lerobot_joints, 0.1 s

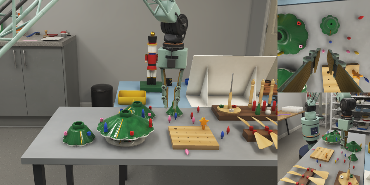R joints 7 47 85 0 49 -30, 909 -107 94, 0 0 -100, 40 -92 0, 25. Torso joints 16. Base. Camera -134 -677 513, 78 55 -30, 58 -81 1
{"j1.pos": 6.8, "j2.pos": 46.6, "j3.pos": 84.5, "j4.pos": -0.4, "j5.pos": 49.1, "j6.pos": -30.2, "grip.pos": 14, "t1.pos": 15.6, "forward.pos": 0.0, "left.pos": 0.0, "turn_left.pos": 0.0}

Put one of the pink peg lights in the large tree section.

{"j1.pos": 6.8, "j2.pos": 47.3, "j3.pos": 84.9, "j4.pos": -0.5, "j5.pos": 47.9, "j6.pos": -30.0, "grip.pos": 14, "t1.pos": 15.5, "forward.pos": 0.0, "left.pos": 0.0, "turn_left.pos": 0.0}
